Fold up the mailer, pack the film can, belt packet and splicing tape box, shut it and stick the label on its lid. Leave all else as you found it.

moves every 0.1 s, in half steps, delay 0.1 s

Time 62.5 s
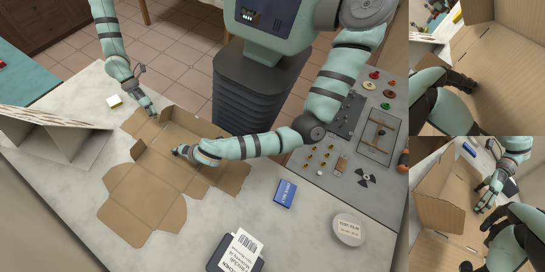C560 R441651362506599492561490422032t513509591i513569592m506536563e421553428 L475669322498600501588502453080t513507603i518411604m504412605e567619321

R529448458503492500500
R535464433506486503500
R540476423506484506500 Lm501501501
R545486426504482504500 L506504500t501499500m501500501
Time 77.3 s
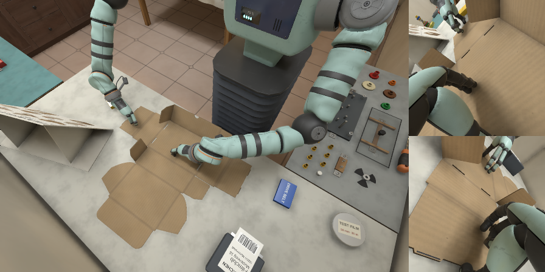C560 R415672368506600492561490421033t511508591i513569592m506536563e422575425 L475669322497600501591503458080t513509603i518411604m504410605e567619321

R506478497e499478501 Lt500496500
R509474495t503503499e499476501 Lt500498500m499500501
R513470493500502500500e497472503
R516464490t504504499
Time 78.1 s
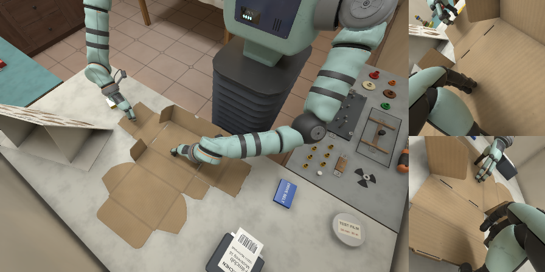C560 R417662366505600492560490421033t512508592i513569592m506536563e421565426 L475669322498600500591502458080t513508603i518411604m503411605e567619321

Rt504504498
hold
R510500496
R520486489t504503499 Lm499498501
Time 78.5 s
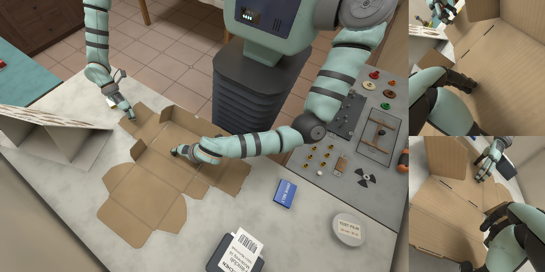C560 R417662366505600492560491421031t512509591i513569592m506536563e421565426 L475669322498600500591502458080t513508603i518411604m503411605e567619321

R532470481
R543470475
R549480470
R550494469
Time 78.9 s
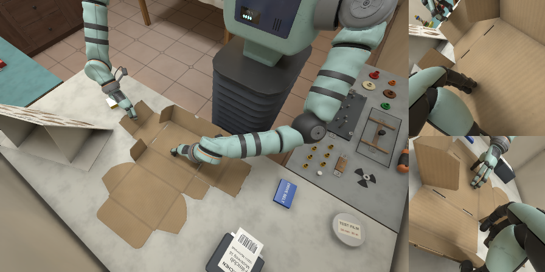C560 R420657364505600492560491421031t513510591i513569592m506536563e421560426 L475669322498600500591502458080t513507603i518411604m503411605e567619321

R552506470
R550516471t502499500 Lt501499500
R546520473t502496501
R536486474t500497501
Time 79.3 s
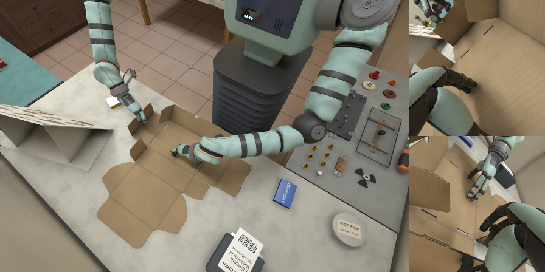C560 R432656357505600493560491421027t515513590i513569592m506536563e422558422 L475669322498600500591502458080t513506603i518411604m503410605e567619321

R532452478t499497501 Lt501499500
R524434485 Lm498499502
R520432489500498500500t498499500
R533444477501492501500
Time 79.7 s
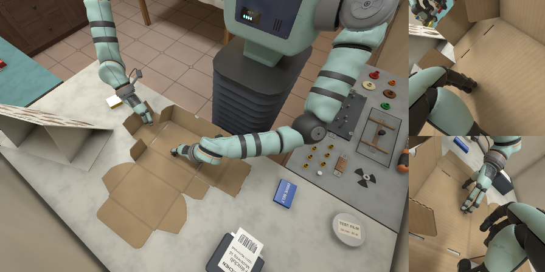C560 R439648352505600492560490420031t515509591i513569592m506536563e423552420 L475669322498600501591502458080t513507603i518411604m504410605e567619321

R552462462504486502500t498500500
R563478453506482503500
R566490453507482504500 L504512499m499499501
R559520466506484506500 L513480496
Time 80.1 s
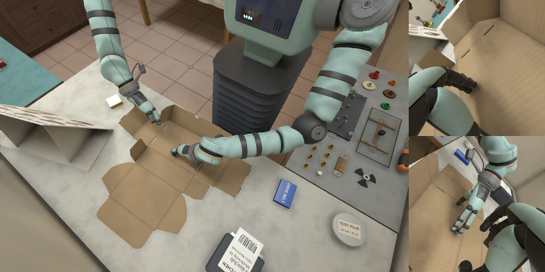C560 R449639345504600495567493426031t513509591i513569592m506536563e428543411 L475669322497600501591503458080t514506603i518411604m504410606e567619321

R549552478504488504500 L524440493
R543566487503492503500 L543422487500492500500t499503501m500501499
R540566495503492503500 L567432480501486504500t499504501m501501499
R527542499501494504500 L584444475503482509500t499504500m501501499
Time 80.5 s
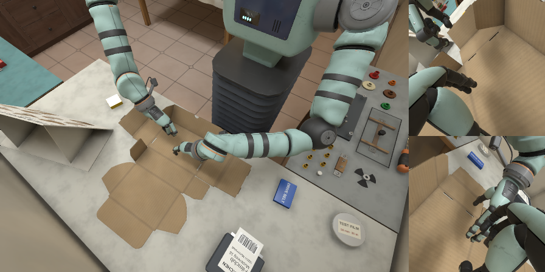C560 R460649339501600499574499433031t513509591i513569592m506536563e433549399 L480660319499600500592501461080t514506603i518411604m503409607e574617316

R511512500 L590454469503482509500e598500489
R504500502 L590464467504482507500e596498496
L590474464504484507500e595492501
L587492458e586488503
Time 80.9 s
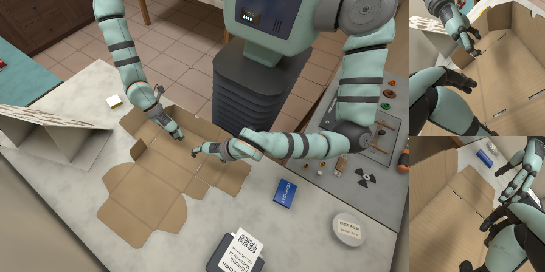C560 R463655339499600500576500435031t513509591i513569592m506536563e434553396 L498650313492600501596508474080t513511603i518411604m504410606e595617313

L584508452
L583516451
L579518452500498500500
L549512470
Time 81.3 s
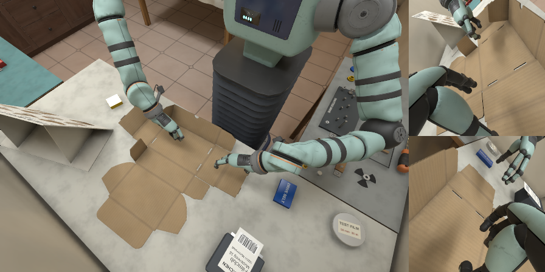C560 R463655339500600500576500435031t513509591i513569592m506536563e434553396 L517651303490599502597510477080t513510603i518411604m504410606e613613314

L517502492
L501498501
hold
hold
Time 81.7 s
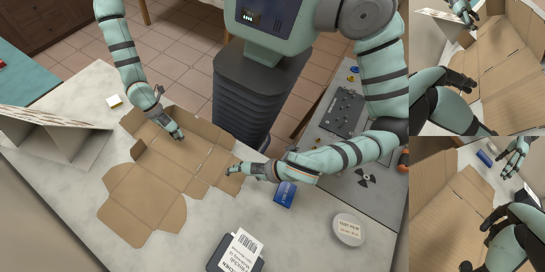C560 R463655339499600500576500435031t513509591i513569592m506536563e434553396 L523653299490599502597511478080t513510603i518411604m504410606e618612315

hold
Ri500502500
Rt501493506i500510503m499503509
Rt501482509i501525504m498520528
Rt501471505i504532500m498553533
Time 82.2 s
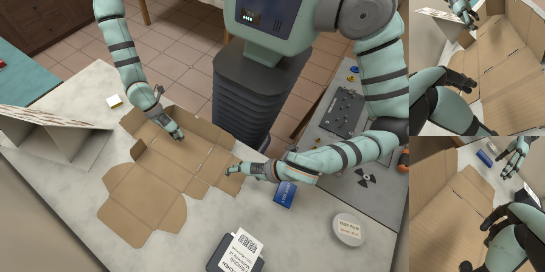C560 R463655339499600500576500435032t513509591i513570592m506536563e434553396 L523653299490599502597510478080t513510603i518411604m504410606e618612315

Rt499466493i505528496m499565521
Ri504518494m500558502
Ri502509496
Rm500514494
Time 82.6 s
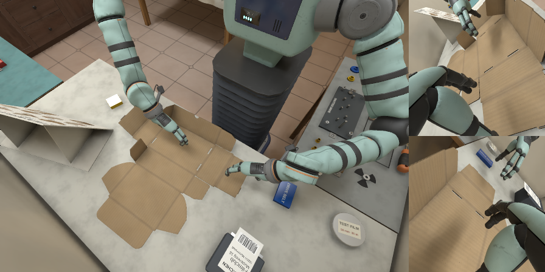C560 R463655339499600500576500435081t513476596i517606592m503597596e434553396 L523653299490599502597510478080t513510603i518411604m504410606e618612315

Rt500498497
Lm500501500
Li499500500m500511500
Li497500500m500535491
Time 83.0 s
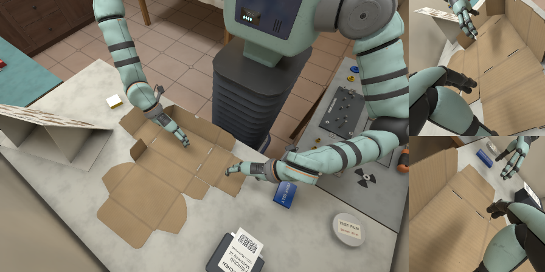C560 R463655339499600500576500435081t513469589i517610590m504611591e434553396 L523653299490599502597510478080t513510603i518411604m504410606e618612315

Li496500499m501548471
Li496500500m502541460
Lm502521466
Lm501506482
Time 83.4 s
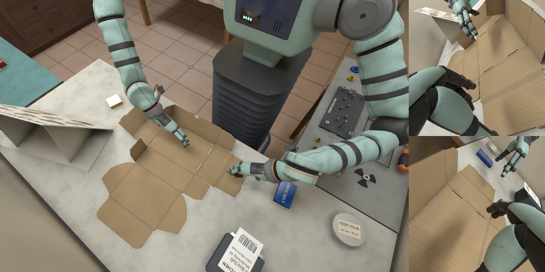C560 R463655339499600500576500435081t513469589i517610590m503611590e434553396 L523653299490599502597510478063t513510603i514412604m504458581e618612315

Lm500501493
hold
hold
R500530503t500501502i500499502m500498502 L500508503t500495501i500506501
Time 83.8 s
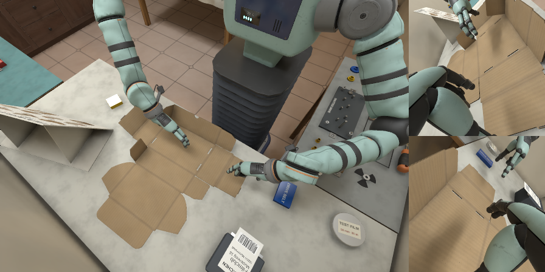C560 R463655339499600500576500435081t513469589i517610590m503611590e434553396 L523653299490599502597510478060t513510603i513411604m505463563e618612315

R500560506t500507506i500493506m500493506 L500520503t500490499i500511497
R498560504t500512509i500488509m500488509 L499524501t500486494i500516490
R498546504t500511508i500485510m500488509 L501522501t500486488i500513487
R500534503i500486509m500488508 L503522503t501489494i500506498
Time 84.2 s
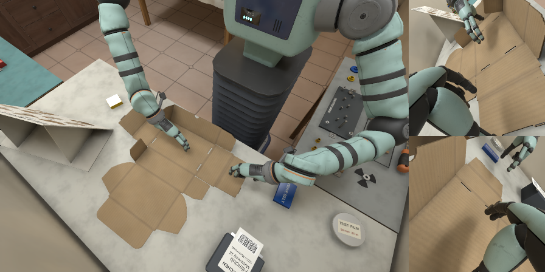C560 R463664339500600500576500435081t513472592i517607593m504607594e434563395 L523656299490599502597511478049t513503604i513420604m505463563e617614317

R501526501i500494504 L500522503t500487497i501510499m500500498
R501514501500500500500t500503501i500495503m500495503 L500522503t500499497i500501497m500500499
Rt500504502m499496503 L501522501t499498499i500503498
Rt500505503i500498501m500499501 L500524500t500490497i501509497m500500498
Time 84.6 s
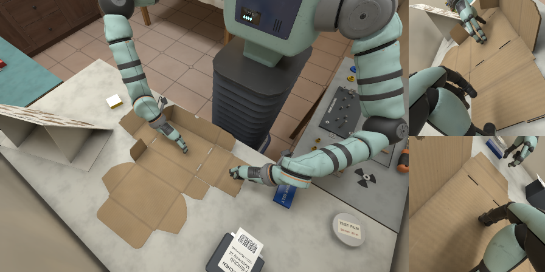C560 R463670339500600499576499435081t513482599i517592603m504596602e435568395 L523662299490599502597511478025t513487596i514435596m505463561e616616318

Rt500504501i500492503m500495502 L497522500t499503497i499497498m500500501
Rt500519504i500483504m500486503 L500512500t500499500i500502498m500500501
Rt501532504i500476505m500483504 Lt500506497i499494498
Rt500527504i500481504m500485504 Lt500504498i500496499
